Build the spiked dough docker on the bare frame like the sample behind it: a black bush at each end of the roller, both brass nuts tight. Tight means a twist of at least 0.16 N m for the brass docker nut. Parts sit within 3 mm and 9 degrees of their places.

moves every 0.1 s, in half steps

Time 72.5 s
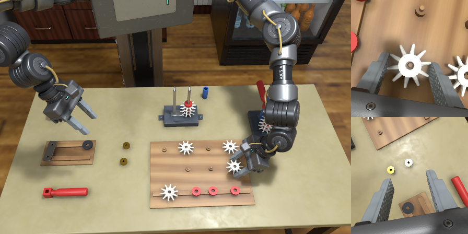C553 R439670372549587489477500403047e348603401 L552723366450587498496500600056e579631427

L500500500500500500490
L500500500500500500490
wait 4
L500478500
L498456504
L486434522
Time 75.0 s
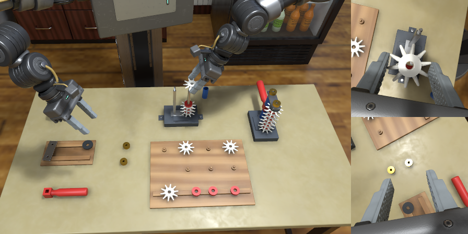C553 R439670372549587489477500403047e348603401 L514679422450587498497500600056e602599447

L494512509
hold
hold
L500500500
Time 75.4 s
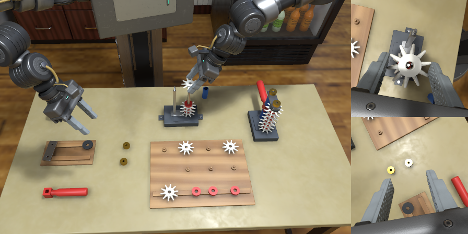C553 R440670372549587489477500403047e348603401 L513681423450587498497500600056e602600447

hold
hold
L500512500
L501524502
L501540502
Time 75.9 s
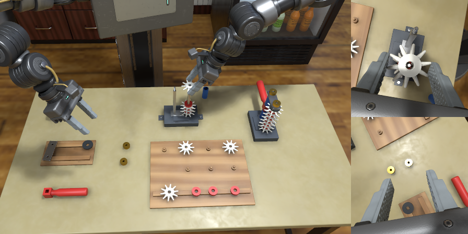C553 R439670372549587489477500403047e348603401 L513684423450587499497500600056e602602446

L500550500
L500564500
L500572500
L501570502
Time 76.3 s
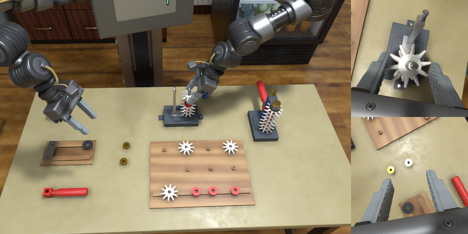C553 R439670372549587489477500403047e348603401 L513697423450587499497500600056e602612444

L501560502e498544494
L501542502e499528496
L500524500500500500515e498516497
L500508500500500500510e500502497
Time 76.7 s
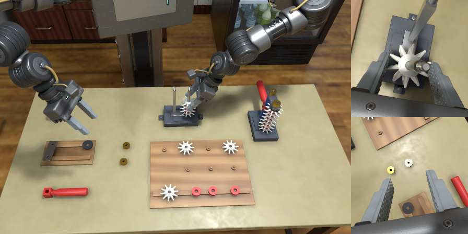C553 R439670372549587489477500403047e348603401 L513705423450586499497500600061e601618443

Le499498498
hold
hold
hold
